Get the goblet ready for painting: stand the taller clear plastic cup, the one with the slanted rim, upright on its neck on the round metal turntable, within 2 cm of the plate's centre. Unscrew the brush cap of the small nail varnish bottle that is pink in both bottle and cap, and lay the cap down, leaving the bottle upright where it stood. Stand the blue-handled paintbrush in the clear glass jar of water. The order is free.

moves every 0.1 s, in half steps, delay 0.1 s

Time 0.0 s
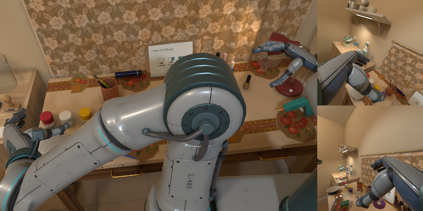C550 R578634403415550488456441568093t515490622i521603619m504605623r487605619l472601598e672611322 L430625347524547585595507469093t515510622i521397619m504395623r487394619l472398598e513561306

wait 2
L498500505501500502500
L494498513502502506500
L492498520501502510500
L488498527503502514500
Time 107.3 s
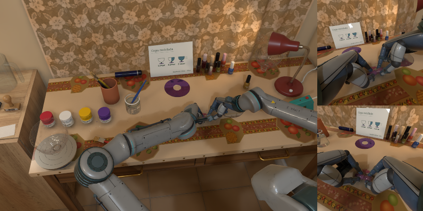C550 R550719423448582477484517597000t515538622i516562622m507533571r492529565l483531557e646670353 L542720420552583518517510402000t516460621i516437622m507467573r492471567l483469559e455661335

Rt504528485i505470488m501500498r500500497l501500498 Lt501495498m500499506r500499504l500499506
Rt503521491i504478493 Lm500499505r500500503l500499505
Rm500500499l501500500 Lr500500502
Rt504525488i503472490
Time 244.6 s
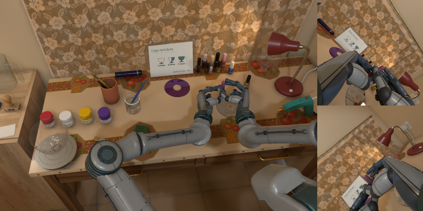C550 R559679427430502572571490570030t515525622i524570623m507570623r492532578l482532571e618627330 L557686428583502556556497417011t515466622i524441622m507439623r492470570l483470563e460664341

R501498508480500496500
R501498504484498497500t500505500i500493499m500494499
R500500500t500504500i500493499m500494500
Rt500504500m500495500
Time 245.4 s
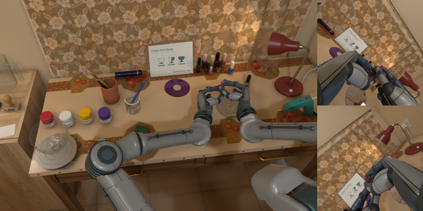C550 R559679428430511570570496571012t515533622i524559622m506563623r492532578l482532571e621627328 L557686428583502556556497417011t515466622i524441622m507439623r492470570l483470563e460664341

Rt501509496i499496499m500494498r500499496l501500498
Rt502516494i498495498m500492497l502499496
Ri499493498r500499496
Rt502515494m499492497r500499496l502499496
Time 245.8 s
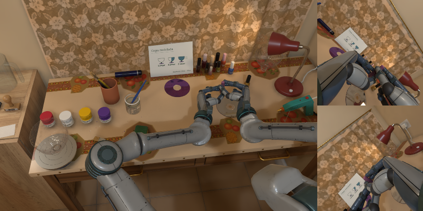C550 R559679428430511570570496571010t515535621i524558622m507561623r492531576l482532568e621627328 L557686428583502556556497417011t515466622i524441622m507439622r492470570l483470563e460664341

Rt502516494i499492498m499491497r500499496l501499496
Rm499491496r500499496l501499496
Rr500499496l501499496
Rr500499496l501500496
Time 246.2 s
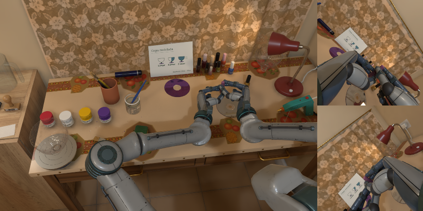C550 R559679428430511570570496571009t515535622i524557622m506561623r492530572l483530563e621627328 L557686428583502556556497417011t515466622i524441622m507439622r492470570l483470563e460664341

Rt502517493r500499496
Ri498493498r500499496
Rr500500496l500501498 Lt500497499m500502500
Lt500499500i500501500m500501500r500500499
Lt500501500i500499500m500499500r500499500l499500500
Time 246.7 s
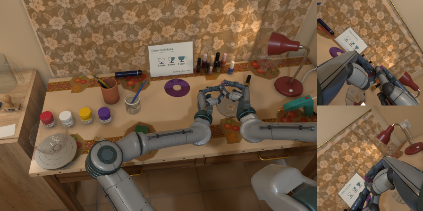C550 R559679428430511570570496571009t515535622i523557622m506560622r492529566l483531558e621627328 L557686428583502556556497417011t515467622i524441622m507439623r492470570l483470563e460664341

Rr500500497 Lt500503500i500497501m500496500r499500500l500500499
Lt500505500i500494501m500494500r500501500l501500500
Lt500510500i500486501m500490500r500500503l501500504
Lt500508500i500489500r500500504
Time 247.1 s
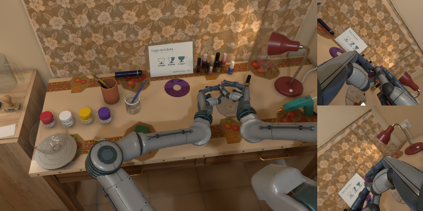C550 R559679428430511570570496571009t515535622i523557622m506560622r492529564l483531557e621627328 L557686428583502556556497417020t515471622i524437623m507434623r492471571l482470562e460664341

Lr500499503l500500504
Lt500501500i500499499r500499503
Lr500499503l500499503
hold
Ll500498503
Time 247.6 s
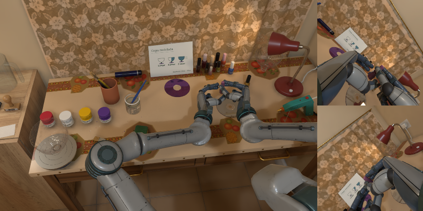C550 R559679428430511570570496571009t515535622i523557622m506560622r492529564l483531557e621627328 L557686428583502556556497417034t515477622i524428623m507428623r492469577l482469568e460664341

L500502500l500499502
L500506500l500499502
L500508500
L500506500
hold
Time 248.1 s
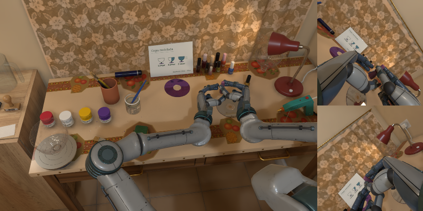C550 R559679428430511570570496571009t515535622i523557622m506560622r492529564l483531557e621627328 L557687428583502556556497417034t515477622i524428623m507428623r492469578l482468570e460664342

hold
hold
L502500499504500501500t500494500i500504500m500505500
L504502499507500502500
L502502499505498502500t500495500m500505500
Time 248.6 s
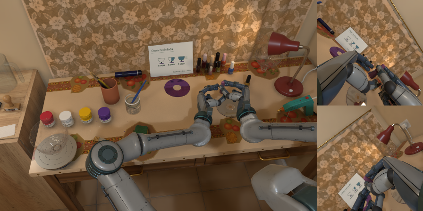C550 R559679428430511570570496571009t515535622i523557622m506560622r492529564l483531557e621627328 L557688428583501556556498417032t515476622i524429623m507429623r492469578l482468570e460665342

Lt500495500i500504500m500505500
Lt500496500m500505500
Lt500495500i500504500m500505500
Lt500495500i500504500m500505500
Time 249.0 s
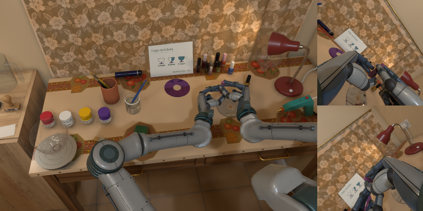C550 R559679428430511570570496571009t515535622i523557622m506560622r492529564l483531557e621627328 L557688428582501557557501418020t515470622i524434623m507435623r492469578l482468570e461665343

Lt500500499i500504500m499500500
Rt501516494 Li500504499
Lt500500499i500504499
Li500498501m500501500
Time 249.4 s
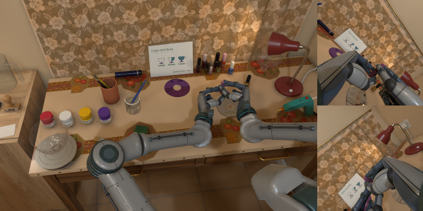C550 R559679428430511570570496571009t515535622i523557622m506560622r492529564l483531557e621627328 L557688428582501557557501418016t515469622i524439623m506437623r492469578l482468570e461665343

Lt500492498i499500500m500505498r500500499l501500500
Lt501486495i499505499m500508497r500501496l501501497
Lt502482493i498508498m500510496l502501496
Lt502484494r500501496l502501496
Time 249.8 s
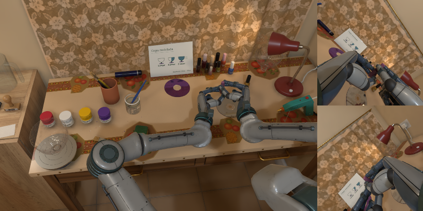C550 R559679428430511570570496571009t515535622i523557622m506560622r492529564l483531557e621627328 L557688428582501557557501418013t515467621i524439623m506438623r492469577l482468569e461665343

Li499507498m499510496r500501496l502500496
Lr500501496l501501496
Lr500501496l501501496
Lt501484494r500501496l500501496
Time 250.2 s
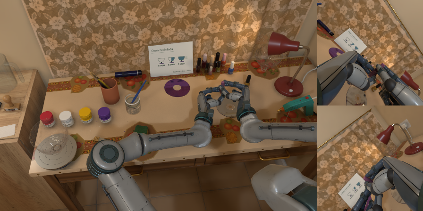C550 R559679428430511570570496571009t515535622i523557622m506560622r492529564l483531557e621627328 L557688428582501557557501418011t515466621i523440622m506439623r492470572l484469563e461665343

Rt501513495i499495498m500494497 Lr500501496
Rt500504498i500498499m500498499r500500499 Lr500501496l500499498
Rt500499500i500501500m500501500r500499500 Lr500501496
Rt500497500i500503501m500503500r499500500
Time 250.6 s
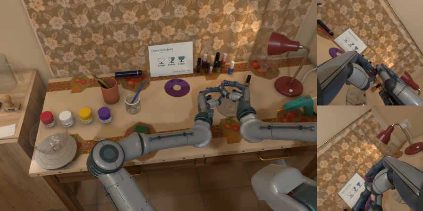C550 R559679428430511570570496571010t515534622i523558622m506561622r492529564l483531557e621627328 L557688428582501557557501418011t515466621i523440622m506439623r492472568l483470559e461665343

Rt500495500i500505501m500505500r500500499 Lr500500497l500499499
Rt500489500i500512501m500510500r500501505l500500506
Rt500492500i500510500m500507500r500501506l500500505
Rt500496500l499501509
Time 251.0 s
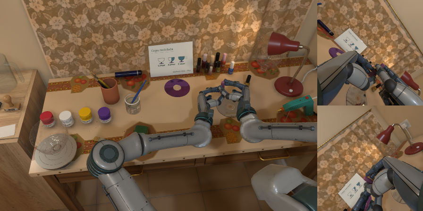C550 R559679428430511570570496571023t514528622i523564623m506567622r492529566l483531558e621627328 L557688428582501557557501418011t515466621i523440622m506439623r492472565l483469557e461665343

Rr499502505l499501505 Lr499499498l501500500
Rr499502505l500501505
Rr499501503
Rr500501503l500501502
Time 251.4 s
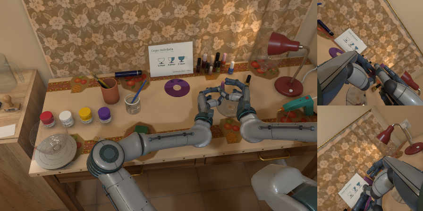C550 R559679428430511570570496571032t514524622i523571623m506571622r492530573l482532565e621627328 L557688428582501557557501418011t515466621i523440622m506439623r492472564l483469557e461665343

R502500499l500501502
R513498487r500500502
R523496475498500501500l500500503
R532496464491498503500e560502471
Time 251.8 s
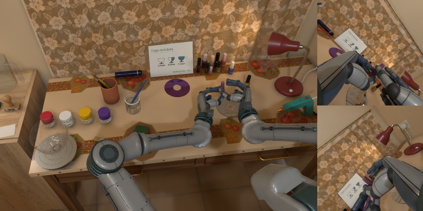C550 R560678426430511570570496571032t514524622i523571623m506571622r492531578l482533569e623626327 L557688428582501557557501418011t515466621i523440622m506439623r492471564l483469557e461665343

R534500457483496506500l500500501e591516469 L499500498502502499500
R523506462475494508500l500500501e590526471 L501502496506504504500
R510508473469492509500e572528477 L499504492511506509500
R501508478467490509500e559524480 L494504487519510512500
